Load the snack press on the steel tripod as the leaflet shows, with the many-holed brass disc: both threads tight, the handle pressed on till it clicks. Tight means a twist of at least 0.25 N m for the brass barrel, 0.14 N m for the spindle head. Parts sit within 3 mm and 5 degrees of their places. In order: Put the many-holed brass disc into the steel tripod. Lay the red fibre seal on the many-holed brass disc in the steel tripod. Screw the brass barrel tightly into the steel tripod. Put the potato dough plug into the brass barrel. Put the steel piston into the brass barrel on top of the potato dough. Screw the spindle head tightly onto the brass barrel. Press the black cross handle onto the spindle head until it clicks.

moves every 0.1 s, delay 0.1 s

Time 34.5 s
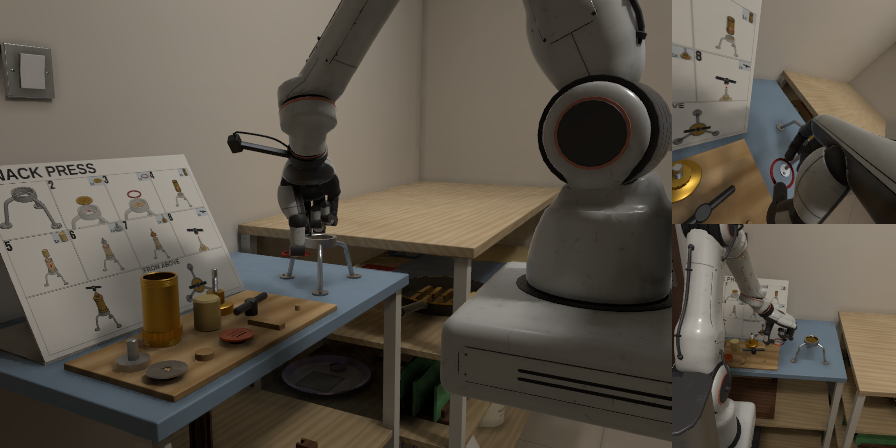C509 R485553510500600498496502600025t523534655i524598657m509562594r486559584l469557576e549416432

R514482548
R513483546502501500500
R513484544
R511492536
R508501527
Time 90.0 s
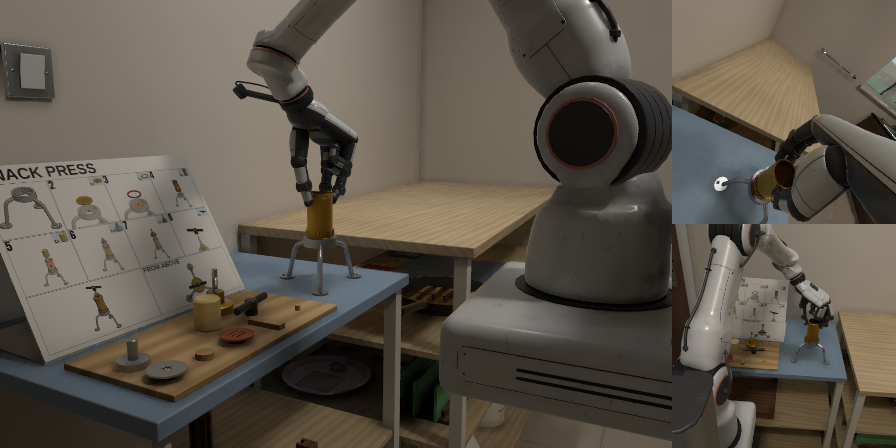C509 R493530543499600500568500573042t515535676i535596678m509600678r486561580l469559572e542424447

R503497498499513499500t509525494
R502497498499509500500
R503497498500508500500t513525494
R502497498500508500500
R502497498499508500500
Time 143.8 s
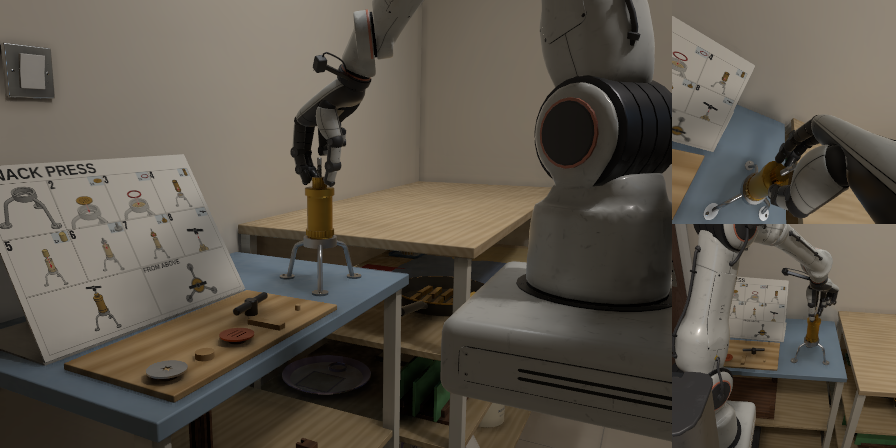C509 R494521542501600500432501574037t521537677i533595678m509595679r486557594l470556584e563414437

R501500499500478501500
R501500500499476501500
R501499500499473500500
R501500500499467500500
R501500499498462501500
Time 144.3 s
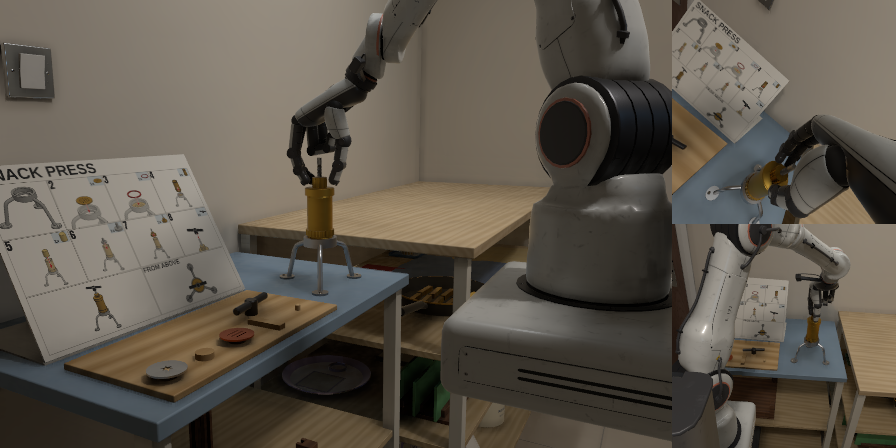C509 R494520542501600501406501535037t521537677i533595678m509595679r486557594l470556584e562417445

R500500500498458501500
R500500500498455500500
R501501499498454500500
R501501499498457500500
R500500500498467499500
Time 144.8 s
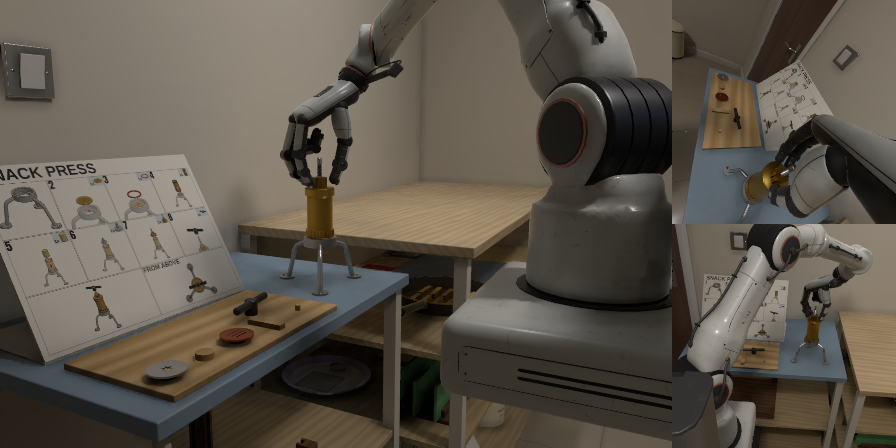C509 R494520542499600502411500455037t521537677i533595678m509595679r486557594l470556584e557430464

R500500499498477499500
R500500498498479499500
R500500499498478499500t500504500i500496500m500496500
R500500499499483499500t500506500i500494500m500494500
R500500498499490499500t500506500i500494500m500494500
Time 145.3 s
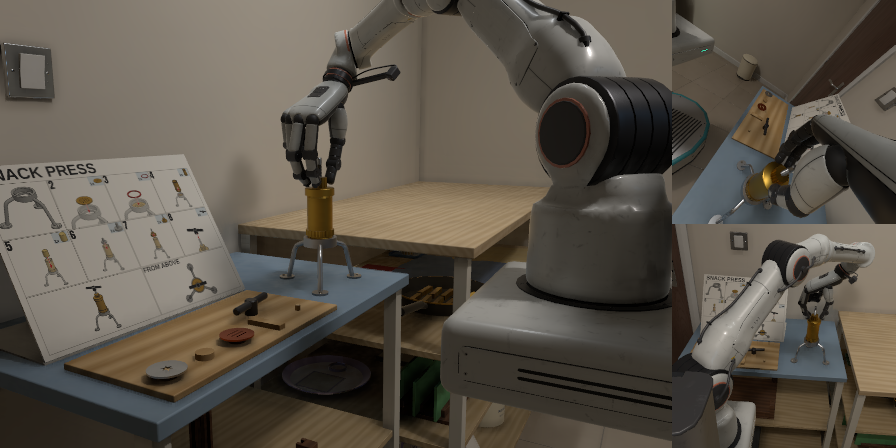C509 R494520542499600501440500420033t521539677i533593678m509593679r486557594l470556584e550443476

Rt500505500i500494500m500493500
Rt500500499i500494499m500493499
R500499499500502499500t500500499i500494499m500498499
R501499499500505499500i500494500
R501499499500513500500t500505500i500499500m500497499
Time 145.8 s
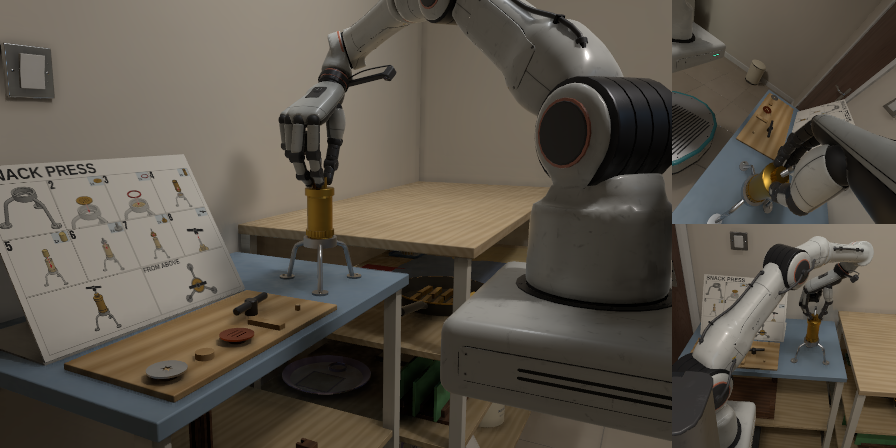C509 R494520542500600500443500418024t521541677i534585678m509587679r486557594l470556584e548446478

R501499499500522500500t500509498i500499499m500494498r500500498l500500498
R501498499501532501500t501513497i499497498m500492497r500500496l501500496
R501498499501540501500i499496498r500500496
R501498499501544501500r500500496l501501496
R501497499502545501500r500500496l501501496
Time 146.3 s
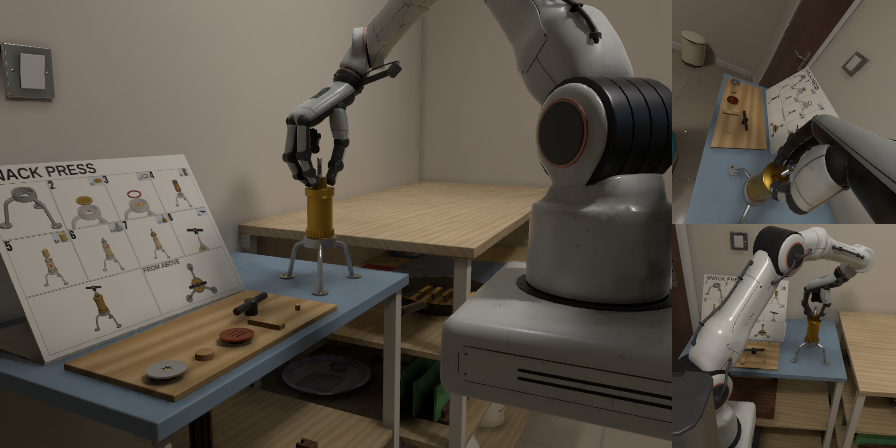C509 R494521542501600499409501460021t521544676i534585678m509587678r486557590l470556581e555434469

R502497499503546501500r500501496
R502497499503544501500i499495499r500501496l500501497
R502497499502539501500r500501496l500501497
R502497499502532501500
R501497499503528500500r499501496l500501497
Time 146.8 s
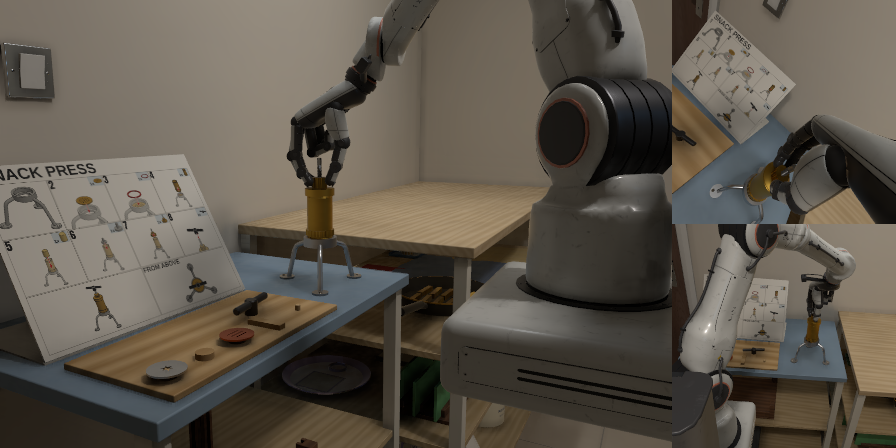C509 R494521542500600498407501537021t522544676i534585678m509588678r486558583l470558575e561419449

R501497499502526500500
R502497499502522500500
R502497499502519499500r500502499l500501499
R501496499501518499500
R501497499501518500500
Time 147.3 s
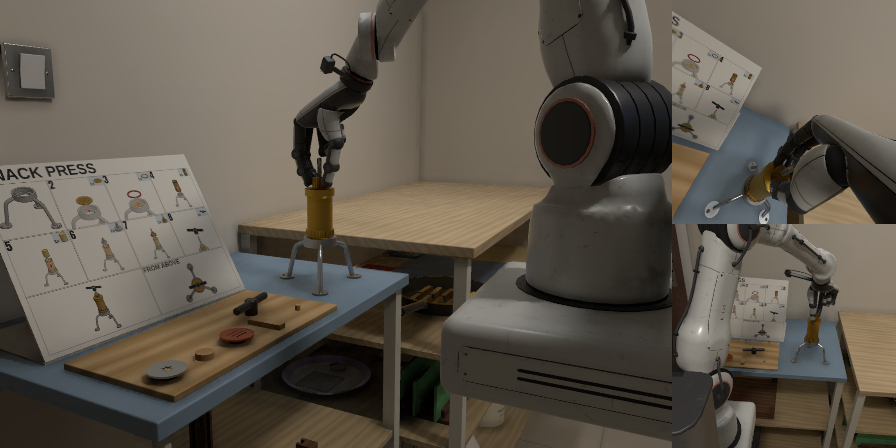C509 R494521542500600499432501573021t522545676i534585678m509588679r486559580l469559573e563415439

R501497499501517500500
R501496498501517499500
R500496498501517499500
R500497498501518500500
R500497498500518500500
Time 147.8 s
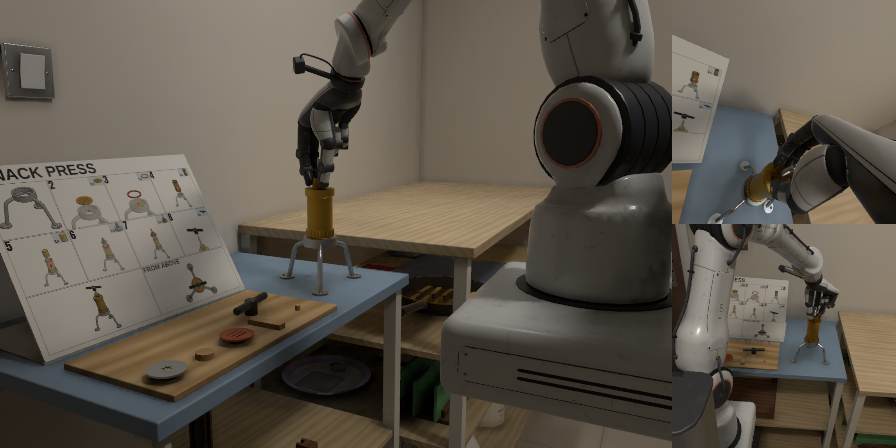C509 R494521542499600500459500591021t521545676i534585678m509588679r486560580l469560572e562414435

R500497499500518499500
R500497498500520499500
R500497498501526499500
R500497499501531499500
R500497499500537499500
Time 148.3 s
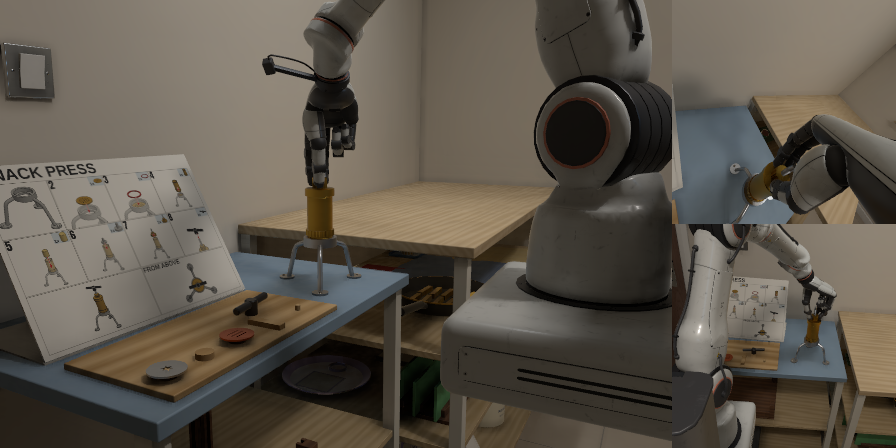C509 R494521542499600500500500600021t521545676i534586678m509589679r486560580l469560572e558415435

R500497499500543499500t502509498i499494498m499490497r499501499
R500497499500546499500
R500497499500546499500
R500498499499546499500
R500498499499545499500
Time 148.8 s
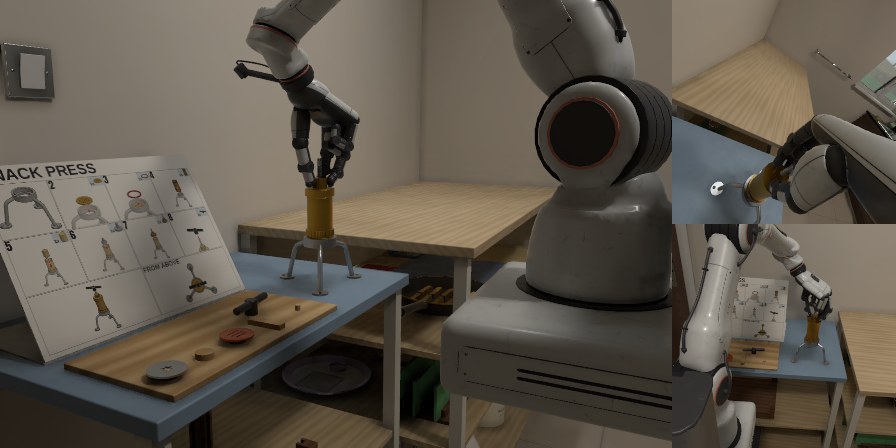C509 R494521543499600501574500567021t523544677i534585678m508587679r485561579l469560572e544422444

R500498499499543499500
R500498499499539499500
R500498499499532500500t500507499i499496499m500495498
R500498499499520500500t500502500i500499500m500499500
R500498499499510500500t500499500i500501500m500501500
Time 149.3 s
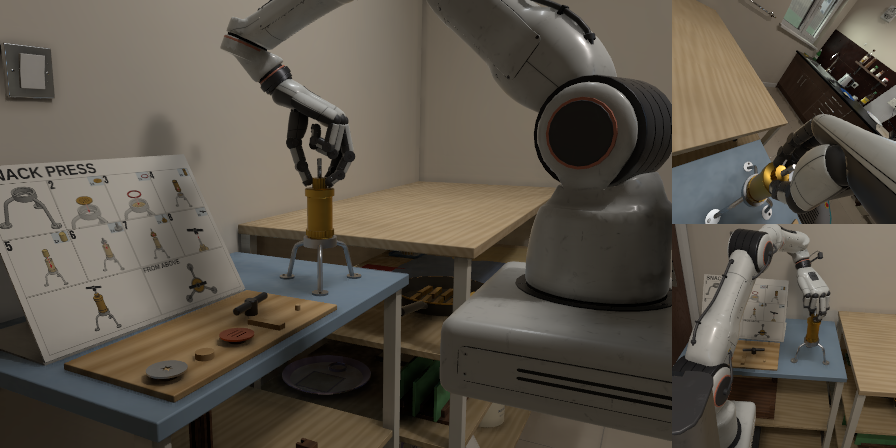C509 R494521543500600501600500504021t522544677i534585678m508587679r485561579l469560572e530440460

R500499498499504500500t500498500i500502500m500501500
Rm500501499
Rt500497500i500502500m500502500
Rt500494500i500508500m500508499r500499502l500499502
Rt500495500i499509499m500507499r501496505l501497507
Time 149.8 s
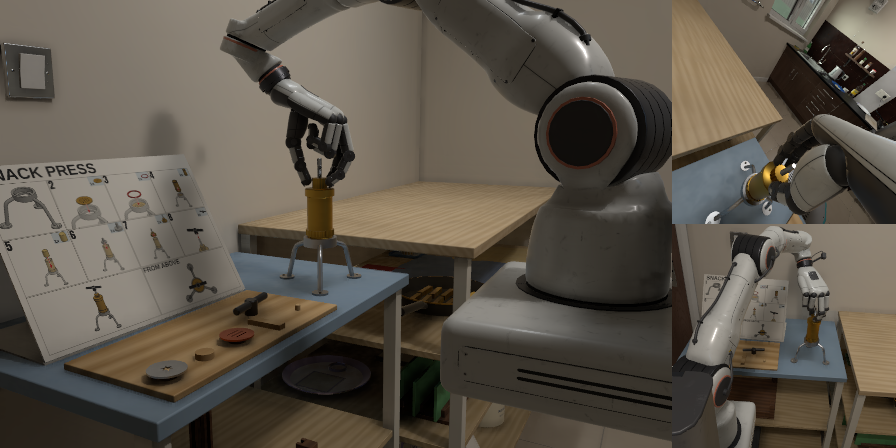C509 R493521542500600500600500498027t522541677i534589678m508590679r485561579l469560572e529443463

Rt499498500m500504499r500497509l501498505
Ri499501500r500499505l501498507
R501499500500498500500r500500503l500500504
R501498500500490500500r500500503l500500502
R501498499500481500500l501500502
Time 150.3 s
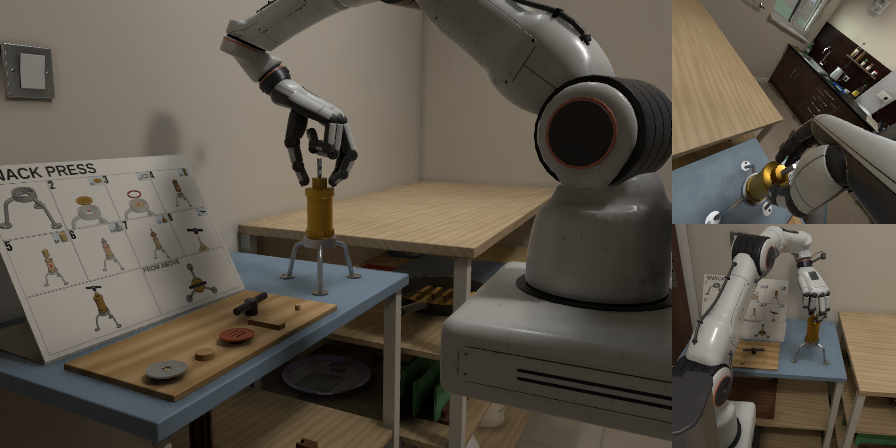C509 R494521543500600500600500501037t521538677i533595678m508596678r486557588l469557581e529443463

R500498498500470501500r500500503l501500502
R500498498501461501500r500500503
R500497497501456500500r500500503l500499502
R500498497501454500500r500500503
R500498498501453501500l501499501
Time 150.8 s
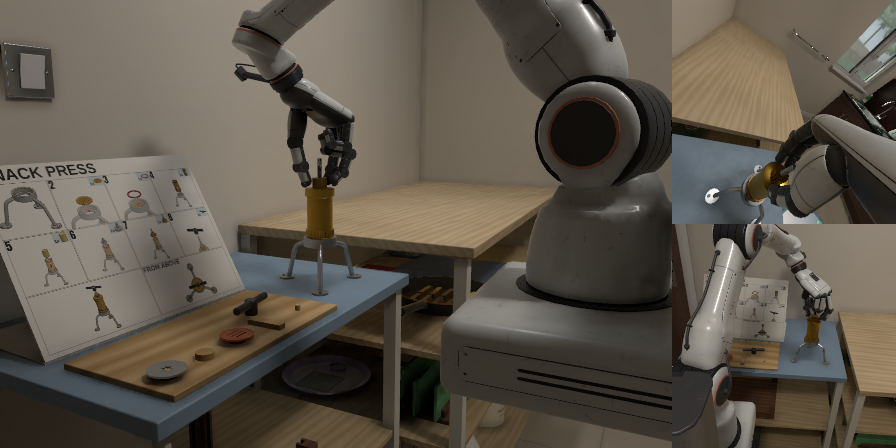C509 R494521543501600499577500563037t521538677i533595678m508596678r486557593l469556584e538428450

R501498498501453501500
R501497497501454501500
R501498497500458501500
R502498498500462502500
R502498499501470502500
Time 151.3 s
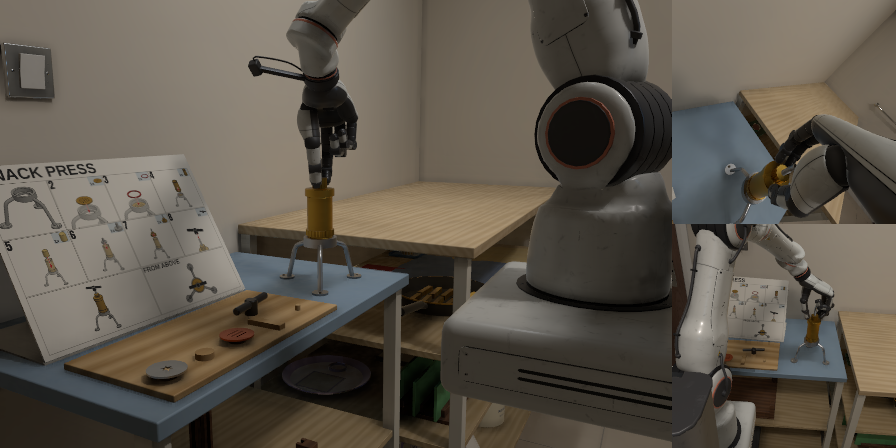C509 R494521542502600499503501600037t521538677i533595678m508596678r486557594l470556584e555416437

R502497500501478502500
R501498500501481501500
R502498500500482501500
R502499499500482501500
R502500500500482501500
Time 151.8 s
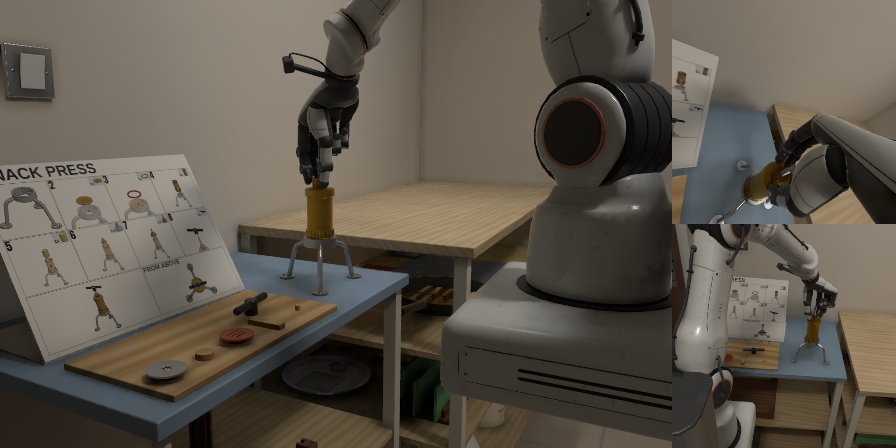C509 R494521542501600500462501592037t521538677i533595678m508596678r486557594l470556584e561414434

R502500500500483501500
R502499500500483501500
R501499500499483501500
R501500500499483501500
R501500500499481501500
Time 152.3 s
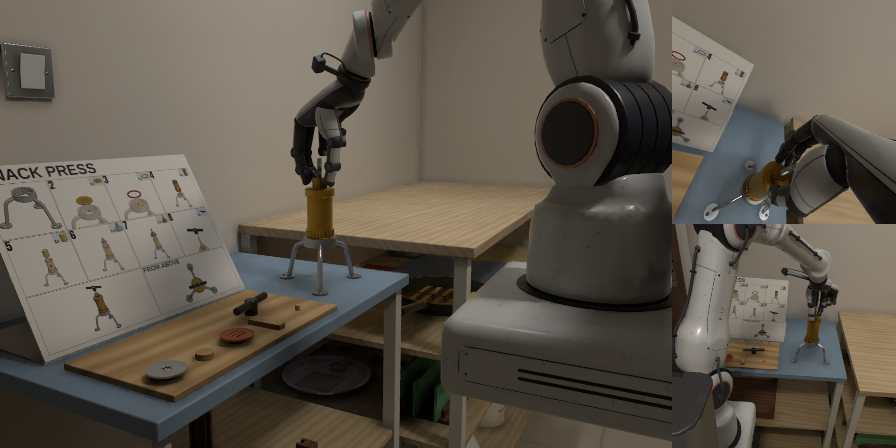C509 R494521542501600500433500575037t521538677i533595678m508596678r486557594l470556584e563414437

R501499499499478501500
R501499500500477501500
R501499500500475501500
R501500499499469500500
R501500500498463500500
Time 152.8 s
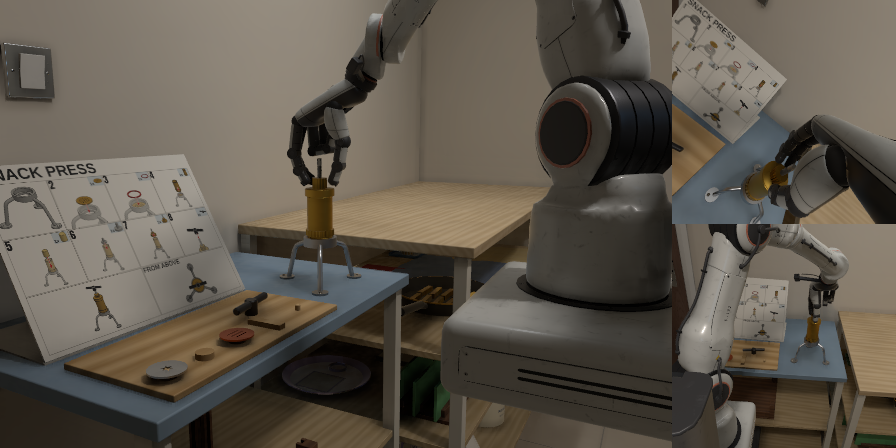C509 R494521542501600501408500538037t521538677i533595678m508596678r486557594l470556584e562417444

R500500500498459501500
R501500500498455501500
R501501499498454500500
R501501499498455499500
R500500499498464499500
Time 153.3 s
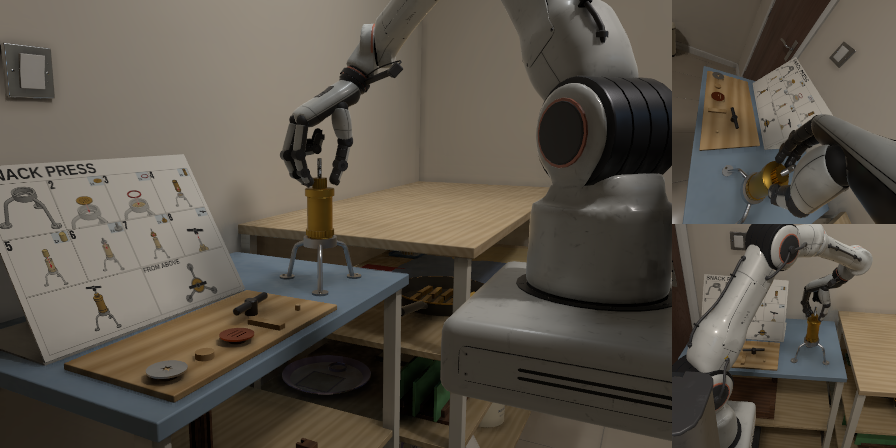C509 R494521542500600502409501458037t521538677i533595678m508596678r486557594l470556584e557429463

R500500499497476499500
R500500499498480499500
R500500499499478499500t500502500i500498500m501498500
R500500499498482499500t500506500i500495500m501494500
R500500498498488499500i500495500
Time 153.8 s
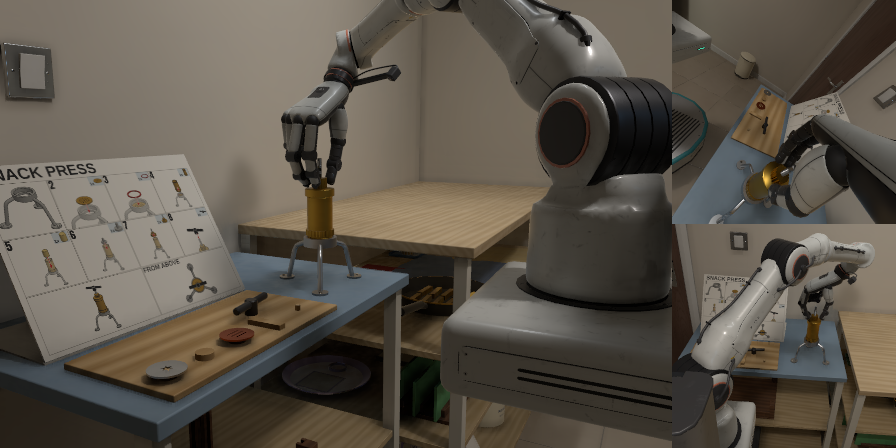C509 R494521542499600501438500421035t521539677i533594678m509595678r486557594l470556584e550442476

R500500498499494499500t500506500i500494500m500494500
R500499498t500505500i500494500m500494500
R500499499500502499500t500501500i500494500m500494500
R500499499500504499500t500500499i500494500m500499499
R501500499500510500500t500506498i500498499m499497498
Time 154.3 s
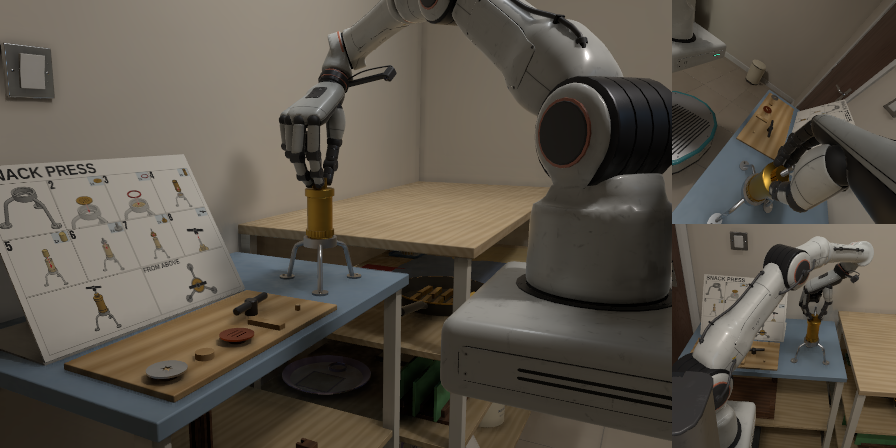C509 R494521542500600500443500418024t521542678i533586679m510588679r486557594l470556584e548447478

R501500499500519500500t501512497i500498498m499495497r500500497l500500498
R502499499500530501500t501516497i499497498m499493498r500500496l501500496
R501498499501539501500t502515497i499495499r500500496
R501498498501543501500r500500496l501501496
R501498498502545501500t502512497i499494498m500492497r500500496l501501496
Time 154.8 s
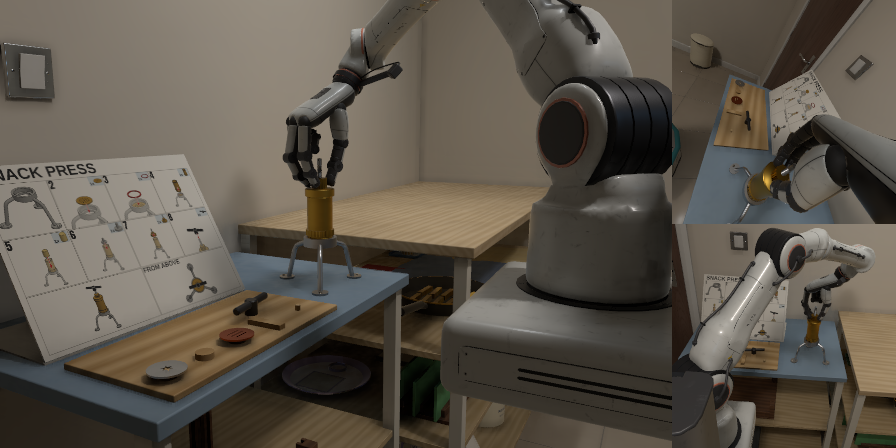C509 R494521542501600499410501456021t521545677i534586678m509589679r486557590l470556581e554435470

R501498498502545501500r500500496
R501498498502544501500r500501496l500501497
R501497499502541501500r500501496l500501497
R501497499503534501500
R501497499503529501500r499501496l500501497
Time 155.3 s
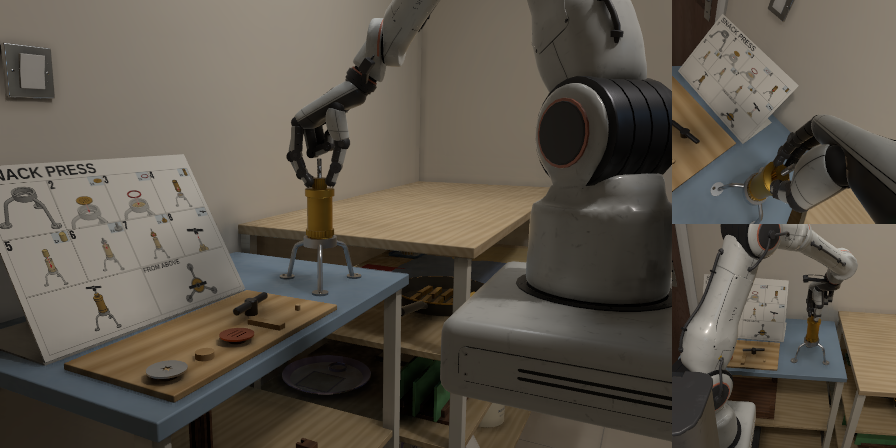C509 R494521542500600498406501534021t521545677i534586678m509588679r486558584l470558575e561420450

R501497499502527500500
R501497499502524500500
R500497499502520500500i498493498r500502499l500501499
R500497499501518499500
R500497499501517499500
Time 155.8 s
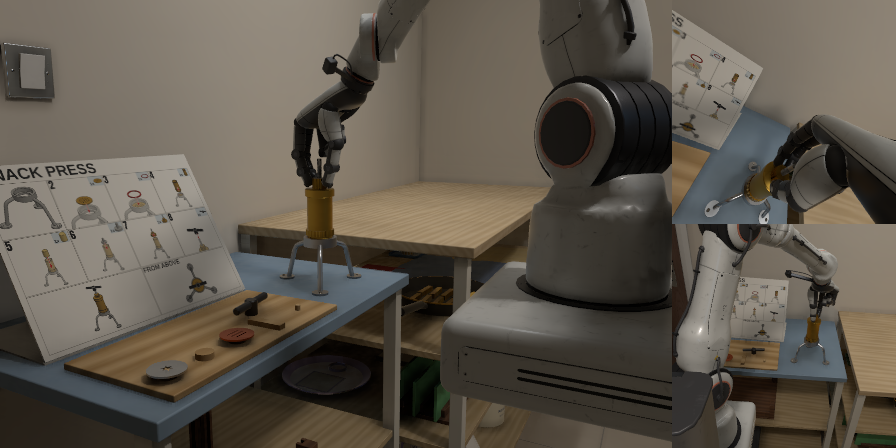C509 R494521542500600499431500572021t521545677i534587678m509589679r486559580l469559573e563415439

R500497499501517500500r499502499
R500497499501517500500
R500497499501517500500
R500497499501517500500
R500497499500517500500
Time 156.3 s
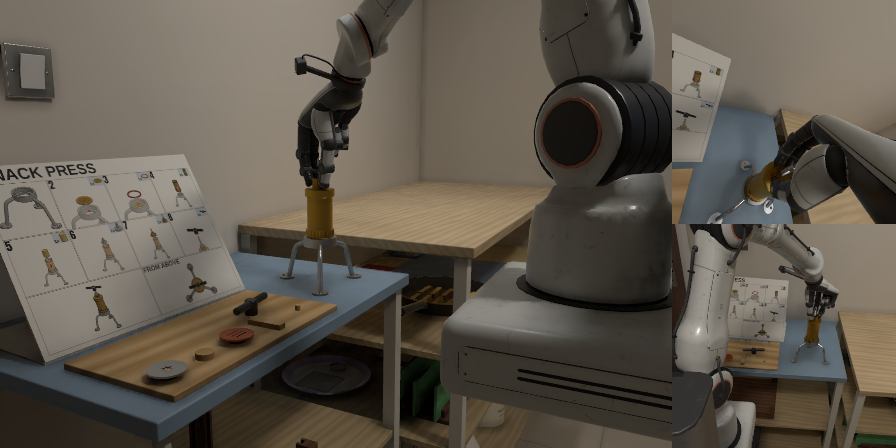C509 R494522542499600500458500591021t521545677i534586678m509589679r485561580l469560572e562414435

R500497499500518499500
R499497499500519499500
R499497499500524499500
R500497499501529499500
R500497499501535499500
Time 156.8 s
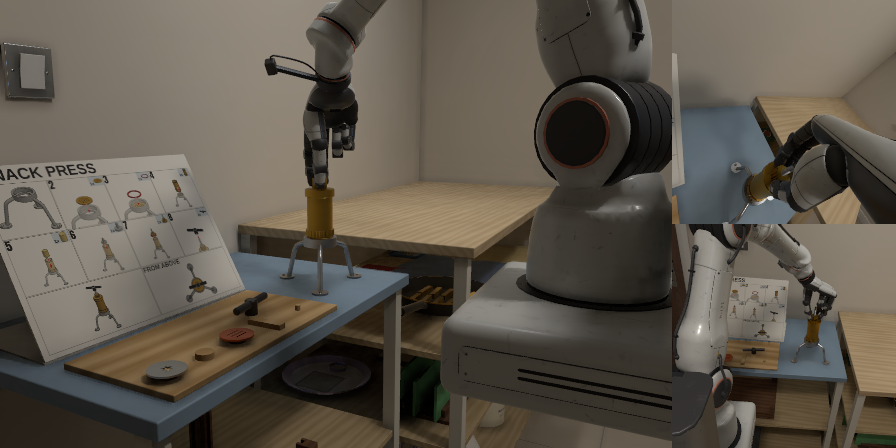C509 R494522542499600499497501600021t521545677i533586678m509589679r485561580l469560572e558415435

R500497499500542499500
R500497500500545499500
R500498500500546499500
R500498500499547499500
R500498500499546499500
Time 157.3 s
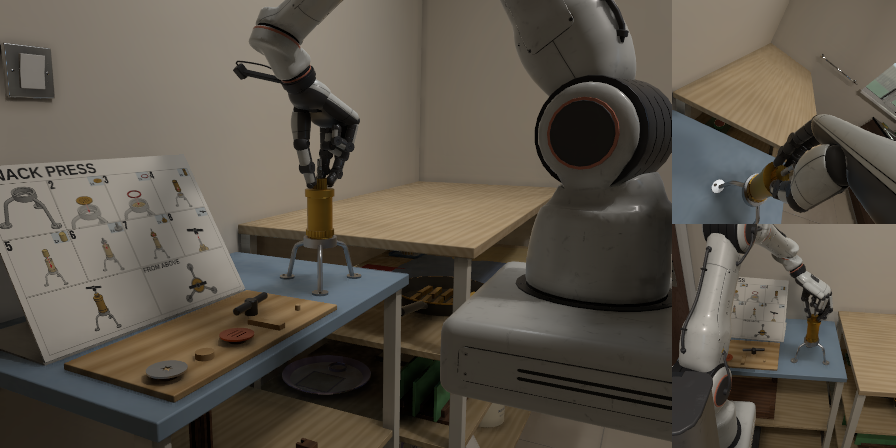C509 R494521543499600501570500571021t521545677i533586678m509588679r485561580l469560572e545422444

R501498499499544499500
R501498499499540500500
R501498499498534500500t503510497i499495498m500494497
R501498499498523500500t501504499i500498499m500498499
R500499499499512500500t499500500i500501500m500501500
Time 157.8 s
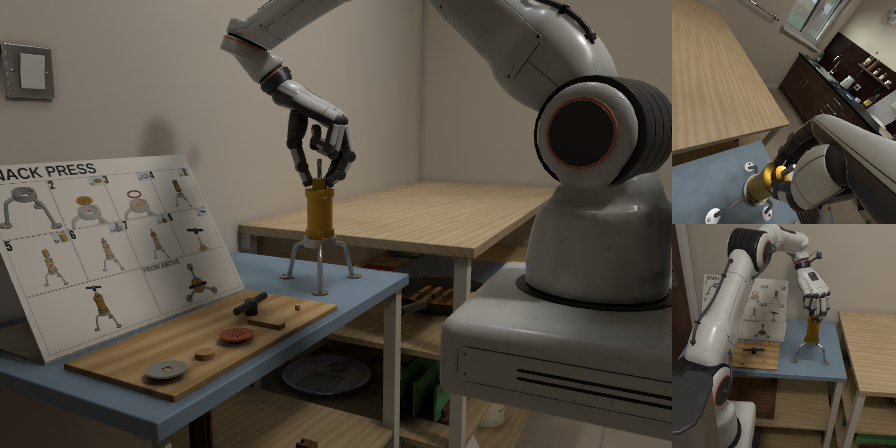C509 R494521543500600501600500506022t521544677i533586678m509588679r485561580l469560572e531439459

R500498498499505500500t500499500i500502500m500501500
Rt500498500i500502500m500502500
Rt500497500i500502500m500502500
Rt500495500i500505500m500505500r500499501l500499501
R501500499t501495499i500508500m500505499r501496504l501497504
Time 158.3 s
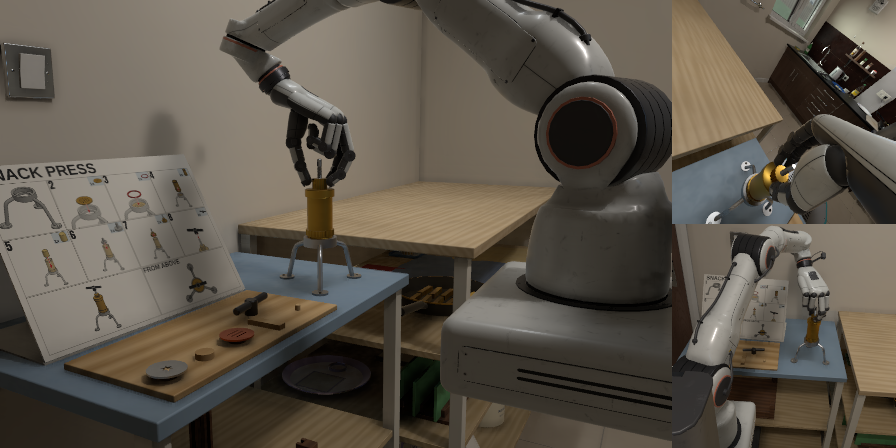C509 R493521543500600500600500499028t520541677i534589678m509592679r485561580l469560572e529443462

Ri500506500r500497509l502496506
Rm500501499r500500507l501498507
Rr500500504
R501499499500494501500i500499500r500500503l500500503
R501499499500485501500t500500501r500500503l501500502
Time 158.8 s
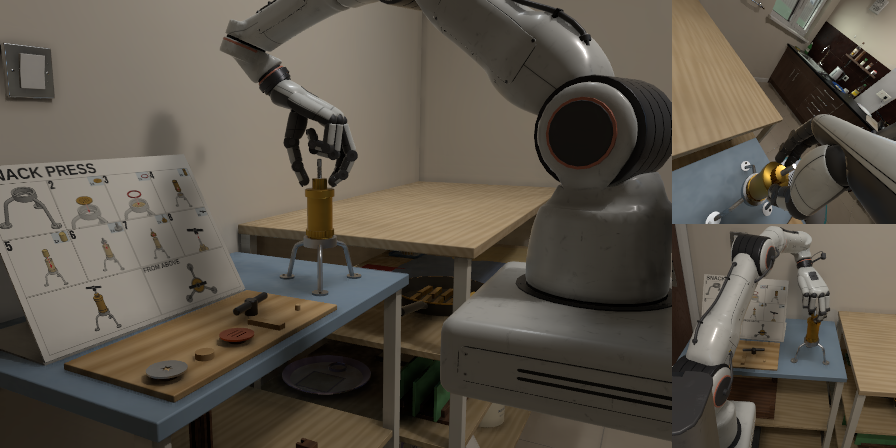C509 R493521543500600500600500500037t521537676i534596678m509596678r486558588l469556580e529443463

R500498498500473500500r500500503l501500502
R500498498500463500500t500501500r500500503l501500503
R500497498501458500500
R500497498501455500500r500499502
R500498497501453501500l500500501
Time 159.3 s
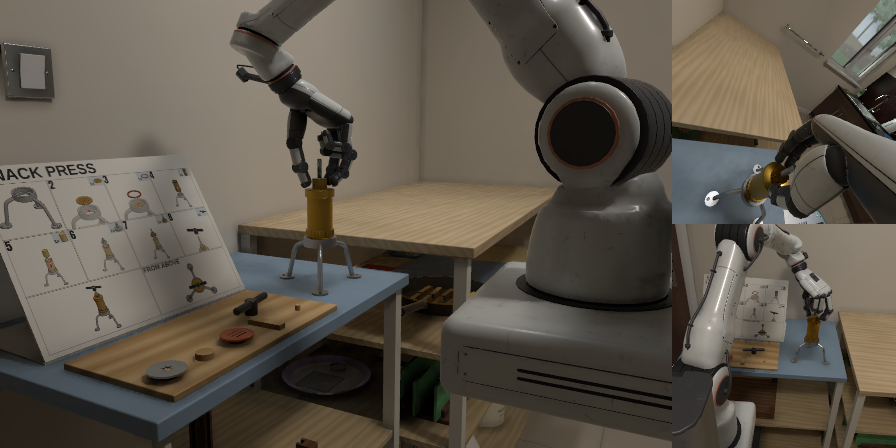C509 R494521543500600499582500558036t521538676i534595678m509596678r486558593l470556584e537429451

R500498497500453501500
R501498497501453501500
R501498498501456501500
R502498498501460502500
R502497498501467502500
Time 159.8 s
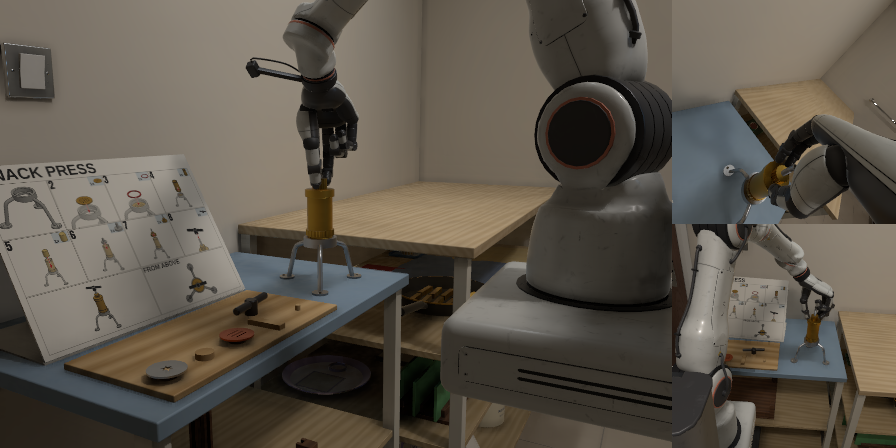C509 R494521542501600499508501600036t521538676i534595678m509596678r486557593l470556585e554416437

R502498499501475501500
R501498500500480501500
R501499500500482502500
R502499500500483501500
R502499500500483501500
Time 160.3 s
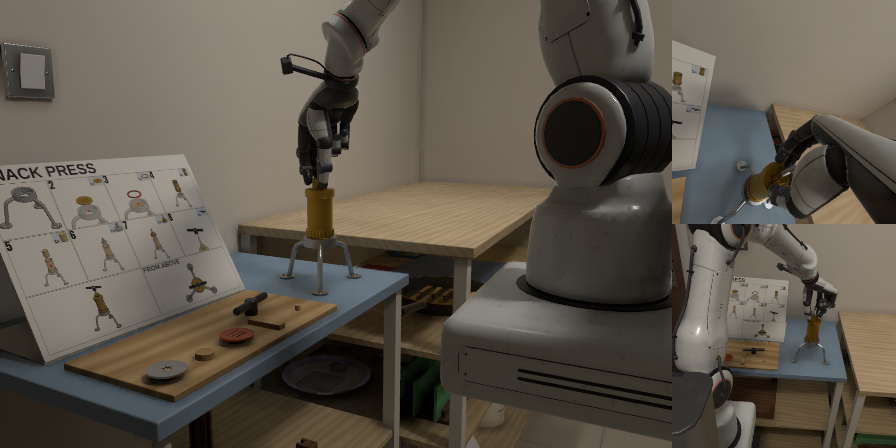C509 R494521542501600500464500593036t521538676i534595678m509596678r486557593l470556585e561414434

R502499500500483501500
R502499500500482501500
R502499500500482501500
R502500500499483501500
R501500499499483501500
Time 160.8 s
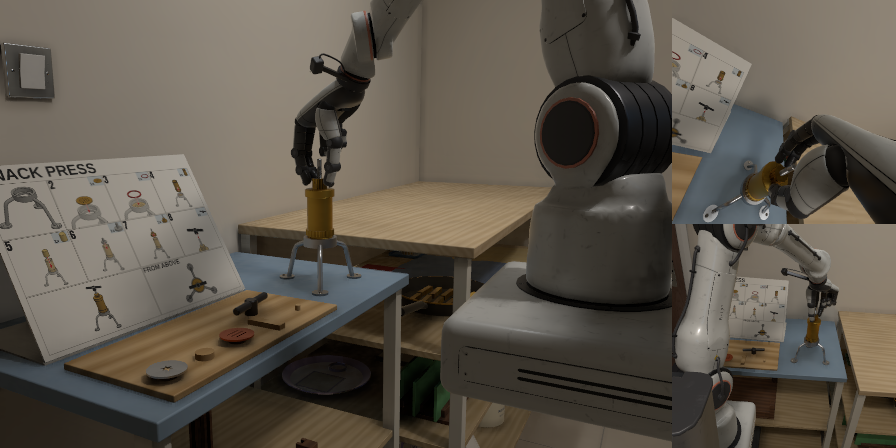C509 R494521542501600500436500576036t521538676i534595678m509596678r486557593l470556585e563414436

R501499499500480500500
R501499499500477500500
R500500500499475501500
R501500500499471501500
R501500500499466501500
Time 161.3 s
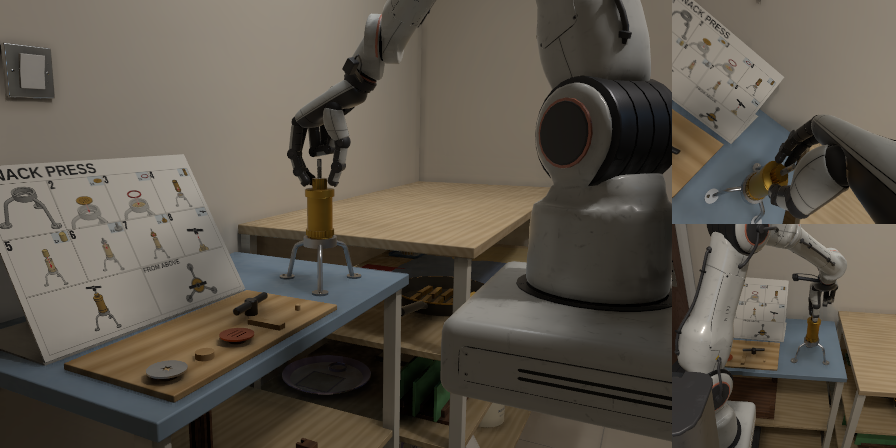C509 R494521542501600501410500543036t521538676i534595678m509596678r486557593l470556585e562416443

R501500500498461501500
R500500500498457500500
R500500500498455500500
R501500499498454500500
R501501499498455499500
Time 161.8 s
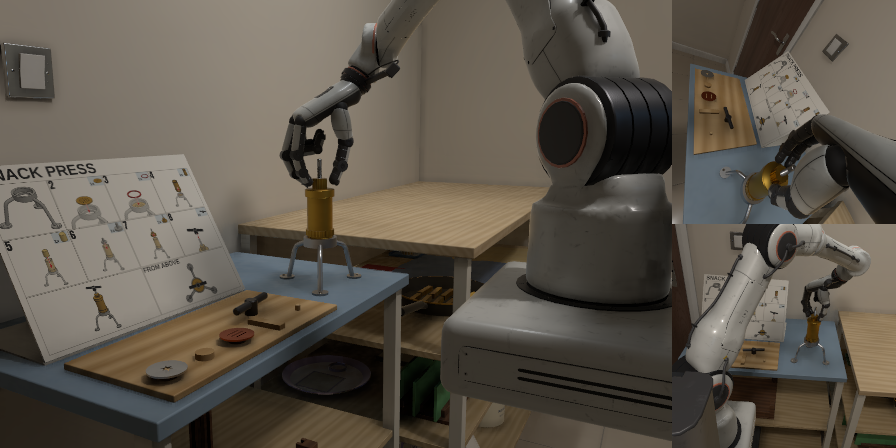C509 R494521542500600502406500467036t521538676i534595678m509596678r486557593l470556585e558427462

R500501499498457499500
R500501499497464499500t500503500i500496500m500496500
R500500499498477498500t500504500i500495500m500495500
R500500498498490498500t500504500i500495500m500495500
Rt500504500i500495500m500495500
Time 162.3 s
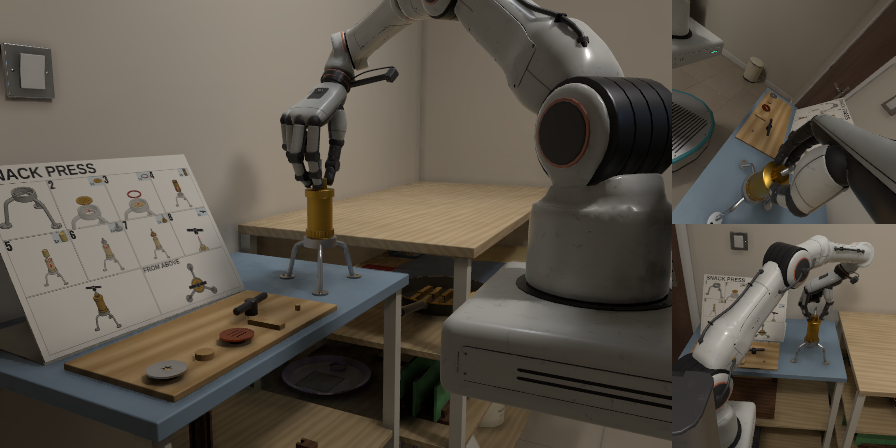C509 R494521542499600501443501418029t521541676i534591678m509592678r486557593l470556585e549445477

Rt500503500i500495500m500495500
R500499499500502500500t500504500i500495500m500499500
R500499499500506500500t500498500i500495500m500501500
R501499499500515500500t500502499i500499499m500498499
R500499499500524500500t501512497i499495498m500492497r500500498l501500498
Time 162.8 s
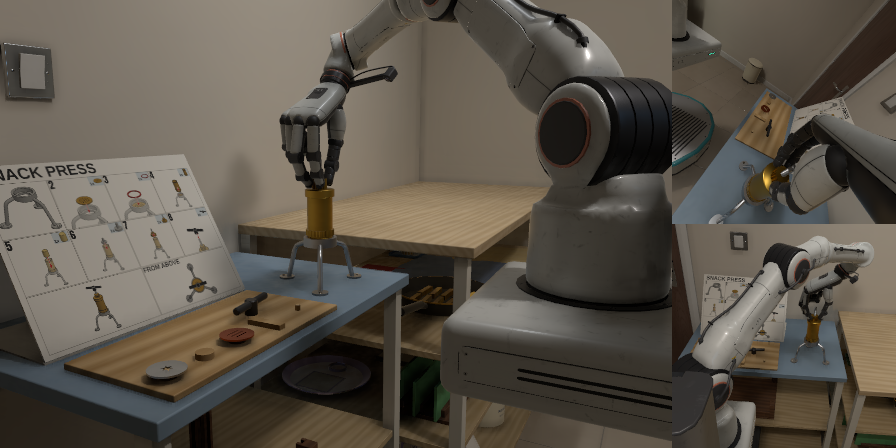C509 R494521542500600500439500421024t521542677i534585679m509590678r486557593l470556585e549446478

R501498499501534500500t502523493i498490496m499488495r500500496l501501496
R501498499501541501500t503527492i497487496m499486495r500500496
R501497499502544502500m499486495r500500496l501501496
R501497499502546501500r500500496l501501497
R501497499502545501500r500501496l501501497
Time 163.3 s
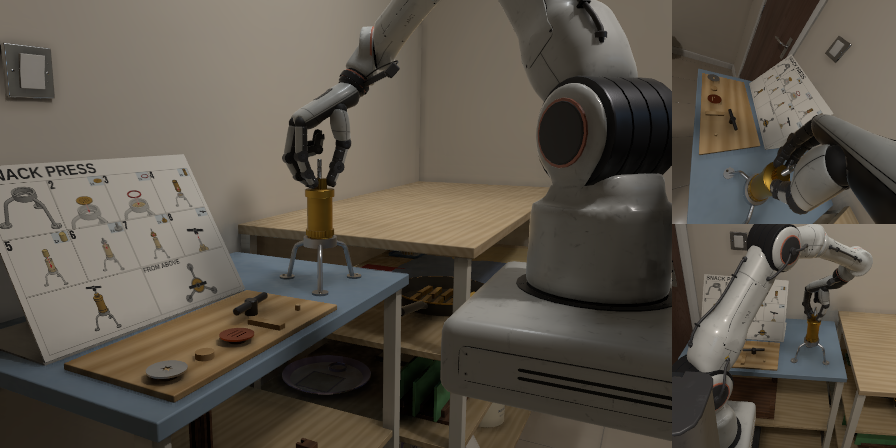C509 R494521542501600498402501479020t522545676i534585678m509588678r486557589l470557580e557430464

R501497499503543501500r500501496l500501497
R501497499503538501500r500501496l500500497
R501497500503532500500t502524492r500501496l500500497
R501497500502527500500r499501496l500501497
R501497500502525500500
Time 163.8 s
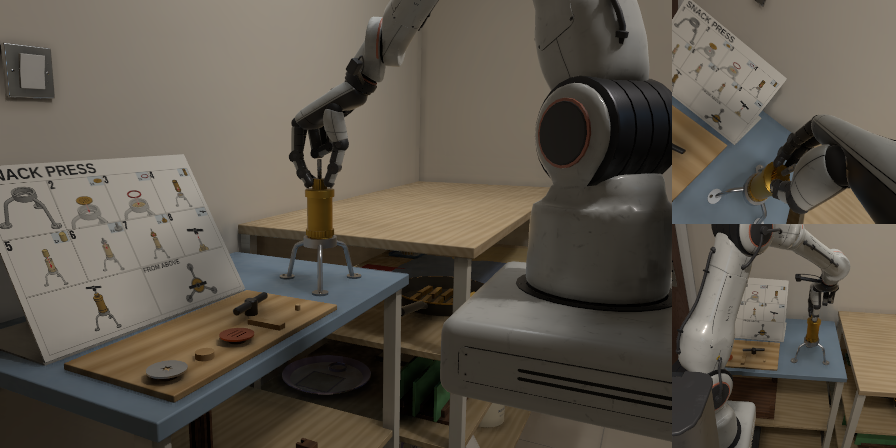C509 R494522542500600498413501549020t522546676i533585678m509588678r486558582l470558575e562417445

R501497500502522499500i498487495r499502498l500501498
R501497500502518499500
R501496500501516499500
R501496500501517500500r500502499
R501496499501517500500
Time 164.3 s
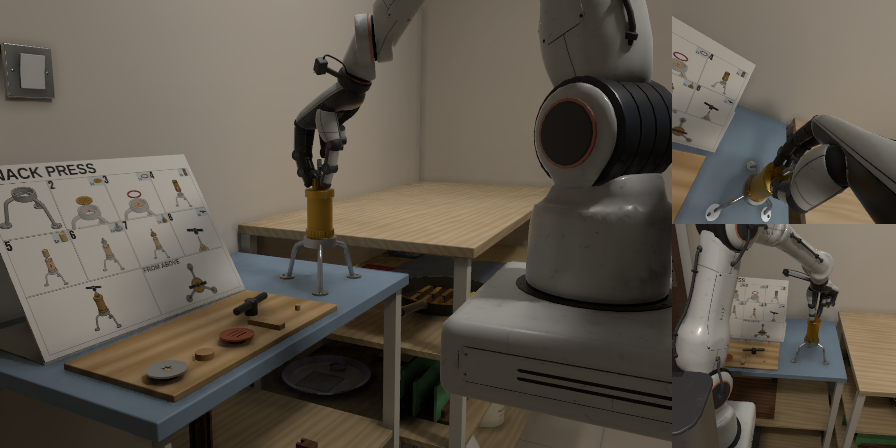C509 R494522542500600499437501578019t522546676i534584678m509588678r486560580l469559573e562415438

R501496499501517500500
R500496499501517499500
R500496499500517499500
R500497499500517500500
R501497499500518500500
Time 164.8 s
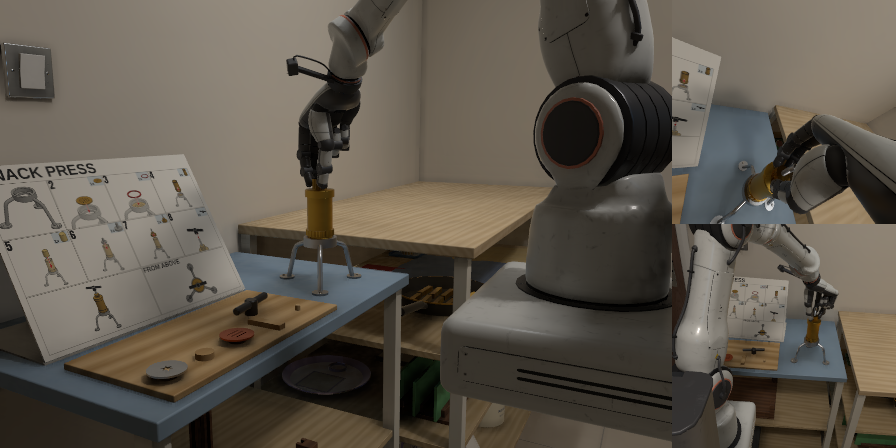C509 R494522542499600499466500594019t521546676i534584678m509588678r486561579l469559572e561414435

R501497499500522499500
R500497499500527499500
R500497499500527499500
R500496499500519499500
R501496499500510499500
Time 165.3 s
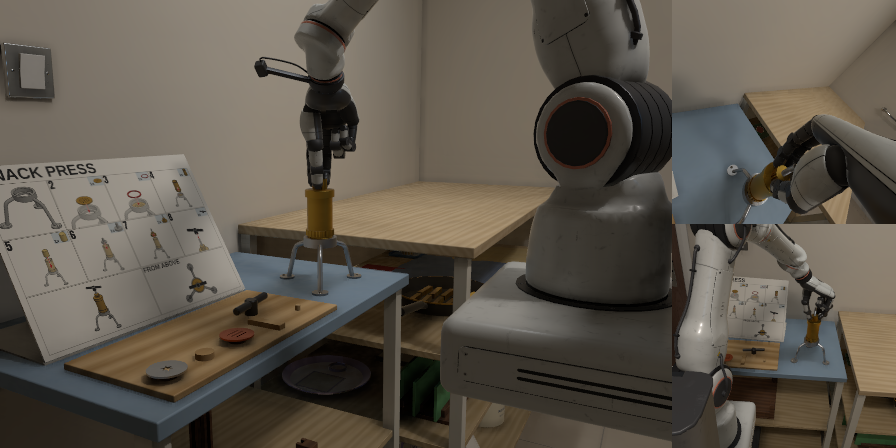C509 R494522542499600500509500600019t521546676i534584678m509588678r486561579l469559572e556415436

hold
R501496498500501500500
hold
hold
R501497498500504500500
R501497498500508500500
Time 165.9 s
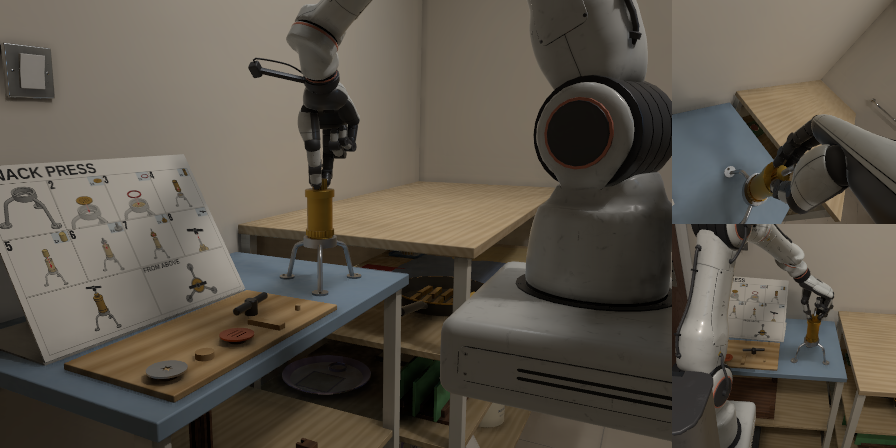C509 R494522542500600500515500599019t521546676i534584678m509588678r486561579l469559572e555416437

R501497498500512500500
R501497498500515500500t501524492m499485493
R501497498499516499500
R501497498499516499500
R501497498500516500500
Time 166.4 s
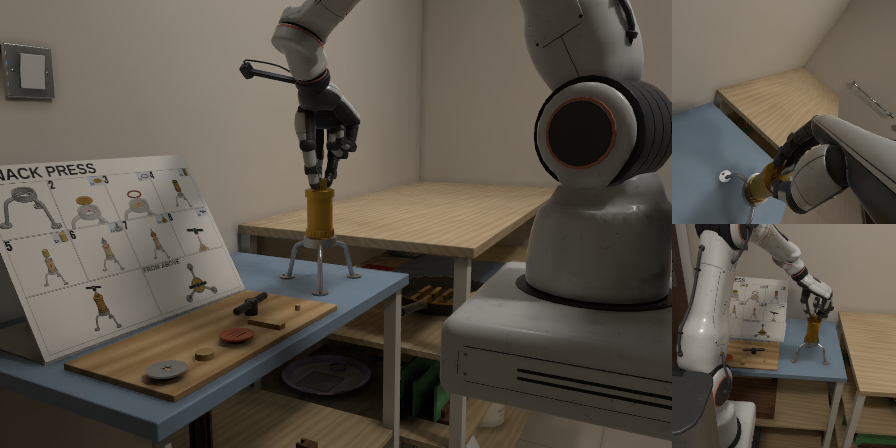C509 R494522542500600501537500593019t521546676i534585678m508588678r486561579l469559572e550418439

R502497498500516500500
R502497498499516500500
R501497498499517499500
R501497498499517499500
R502497498499516500500
